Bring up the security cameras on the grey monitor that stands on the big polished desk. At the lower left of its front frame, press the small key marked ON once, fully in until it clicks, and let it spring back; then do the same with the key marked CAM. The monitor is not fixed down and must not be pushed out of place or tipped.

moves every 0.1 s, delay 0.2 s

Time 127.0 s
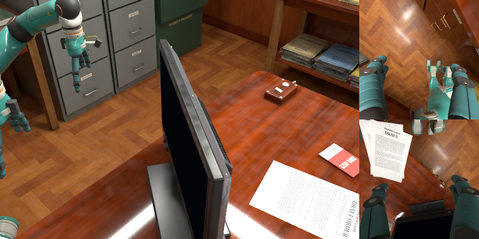C539 R406640400500600500497500600126t500425646i512574647m488574647e384617337 L422655503500600500503500400126t500575645i512426647m488426647e367632540

hold
L505504497501499498500
L513510491502497494500
L523517485502495489500
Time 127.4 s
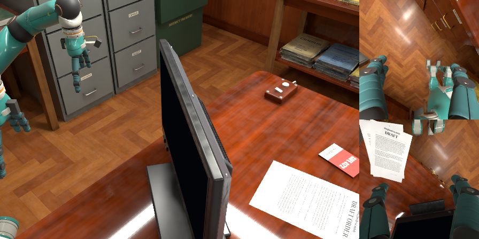C539 R406640400500600500497500600126t500425646i512574647m488574647e384617337 L423656502502600500504500400126t500575645i512426647m488426647e367632540

L531523481503493485500
L535527479504492483500
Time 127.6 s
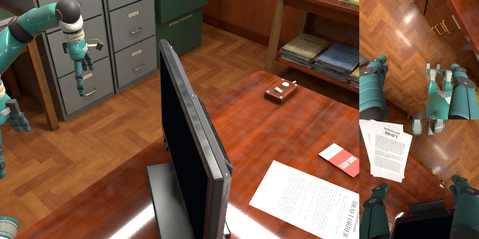C539 R406640400500600500497500600126t500425646i512574647m488574647e384617337 L428660499509600502507501400126t500575645i512426647m488426647e368633539

L537528478504492482500
L537528479504492482500
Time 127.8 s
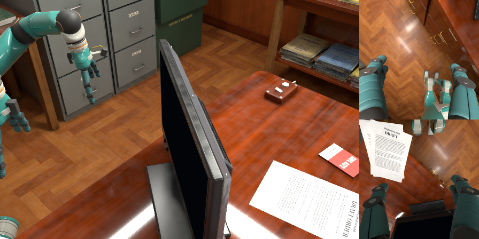C539 R406640400500600500497500600126t500425646i512574647m488574647e384617337 L436665495521597506514503401126t500575645i512426647m488426647e371634538

L537528480504492482500e515503489
L538529481504493482500e517503486
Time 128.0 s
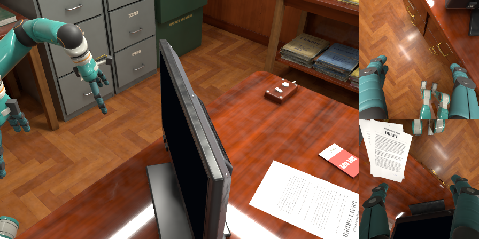C539 R406640400500600500497500600126t500425646i512574647m488574647e384617337 L444672490534594511520504402126t500575645i512426647m488426647e374635536

L539528482504493482500
L538528485504492483500
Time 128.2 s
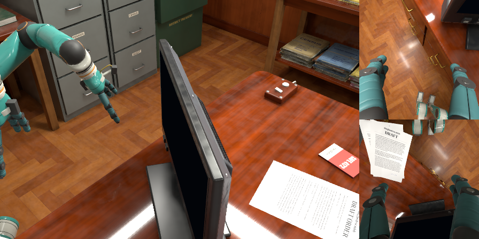C539 R406640400500600499497501600126t500425646i512574647m488574647e384617337 L453678486545588516526504404126t500575645i512426647m488426647e378636533

L536527488504493484500
L530522493503494486500
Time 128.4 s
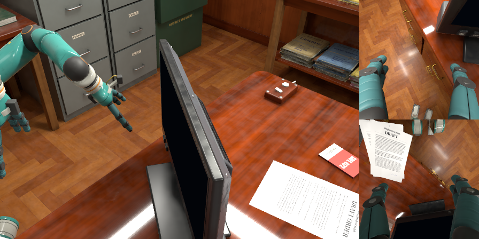C539 R406640400500600499497501600126t500425646i512574647m488574647e384617337 L461684482554581521533503406126t500575645i512426647m488426647e383638528

L522516498502496489500
L513509501501498494500
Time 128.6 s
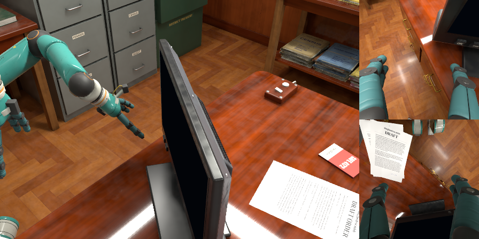C539 R406640400500600500497500600126t500425646i512574647m488574647e384617337 L468689480561575526537501407126t500575645i512426647m488426647e387641525

L505503501
hold
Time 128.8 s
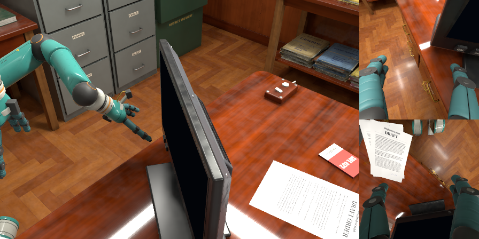C539 R406640400500600500497501600126t500425646i512574647m488574647e384617337 L472691480564571527539500408126t500575645i512426647m488426647e389642524

L500500500
hold
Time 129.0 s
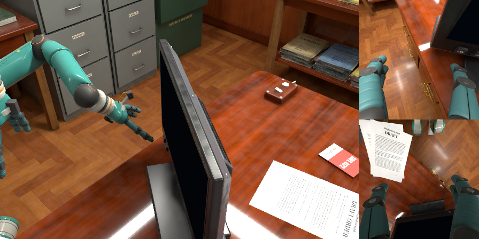C539 R406640400500600500497500600126t500425646i512574647m488574647e384617337 L472691480565571527539500408126t500575645i512426647m488426647e389642524

L501500500
L503499500
L505498500
L506497499
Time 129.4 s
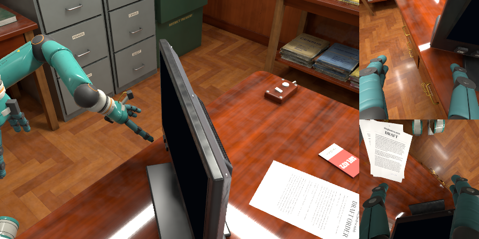C539 R406640400500600500497500600126t500425646i512574647m488574647e384617337 L472691480565571527539500408126t500575645i512426647m488426647e389642523

L505498500
L505498500
